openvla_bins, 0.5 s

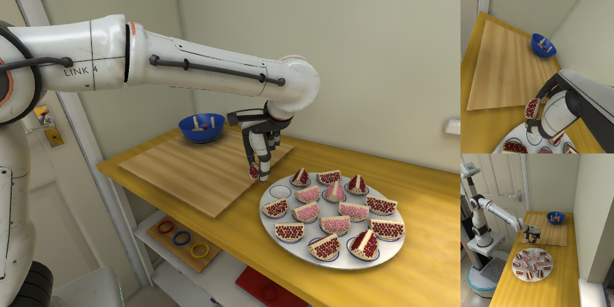R 75 41 670, 8 87 48, -27 -45 85, 36, tips 21 27 176, 21 106 178, 9 63 90, -14 59 80, -31 59 72. Base. Camera 452, -9 -87 -48

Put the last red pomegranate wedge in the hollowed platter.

174 157 132 127 113 119 41 128 128 128 128 128 128 128 128 127 128 129 127 128 128 128 128 128 128
